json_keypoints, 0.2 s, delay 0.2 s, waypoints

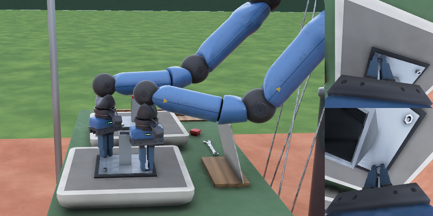R 662 -132 89, 0 -1 -100, 89 45 -1, 12. L 562 11 89, -1 0 -100, 100 -5 -1, 12. Base. Camera 861 1218 587, -27 -93 -25, -96 27 1
{"right": {"points": [662.0, -131.3, 209.3, 647.4, -139.4, 89.4, 675.9, -124.9, 89.3]}, "left": {"points": [562.5, 11.3, 209.2, 577.8, 10.4, 89.1, 545.9, 12.1, 89.3]}, "base": [0.0, 0.0, 0.000]}

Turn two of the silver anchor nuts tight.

{"right": {"points": [662.1, -131.1, 210.0, 652.2, -134.7, 90.0, 671.5, -129.6, 89.9]}, "left": {"points": [563.0, 12.1, 209.0, 571.1, 6.5, 89.0, 554.0, 16.8, 89.1]}, "base": [0.1, -0.1, 0.000]}
